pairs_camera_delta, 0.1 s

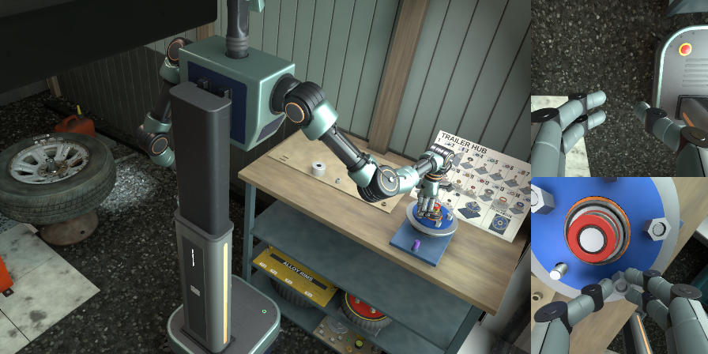R 565 125 1587, -7 83 55, -5 55 -84, 10, tips 0 -14 145, 12 13 146, -12 13 146. L -362 150 1992, -16 74 66, 72 54 -43, 30, tips 0 24 145, 12 -23 147, -12 -23 147. Base. Camera 2028, 6 -78 -62

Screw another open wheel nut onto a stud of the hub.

R: position x=+2 y=+1 z=+0 rotation rx=-1.6 ry=+20.3 rz=+15.4 grip=-10 thumb thumb_x=+0 thumb_y=+9 thumb_z=-4 index index_x=+0 index_y=-7 index_z=-3 middle middle_x=+0 middle_y=-7 middle_z=-3 | L: position x=+0 y=+0 z=+0 grip=+1 thumb thumb_x=+0 thumb_y=+0 thumb_z=+0 index index_x=+0 index_y=+0 index_z=+0 middle middle_x=+0 middle_y=+0 middle_z=+0 | base forward=+0 left=+0 turn_left=+0.0
